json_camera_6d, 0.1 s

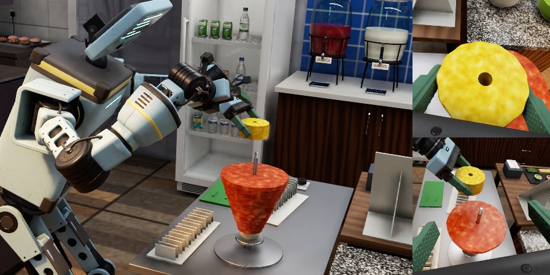R 54 -89 1467, 48 20 86, 88 -19 -44, 110. L 151 -26 1713, 61 77 -19, -54 24 -81, 89. Base. Camera 869, 5 -95 -30
{"right": {"position": [0.054, -0.089, 1.467], "rotation": [-0.074, -0.961, 0.267, 0.876, -0.190, -0.443], "gripper": 0.110}, "left": {"position": [0.151, -0.026, 1.713], "rotation": [0.577, -0.594, -0.561, -0.542, 0.235, -0.807], "gripper": 0.089}, "base": [0.000, 0.000, 0.000]}

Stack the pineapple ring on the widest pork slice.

{"right": {"position": [0.054, -0.089, 1.467], "rotation": [-0.074, -0.961, 0.267, 0.876, -0.190, -0.443], "gripper": 0.110}, "left": {"position": [0.151, -0.025, 1.706], "rotation": [0.578, -0.596, -0.558, -0.541, 0.232, -0.808], "gripper": 0.079}, "base": [0.000, 0.000, 0.000]}
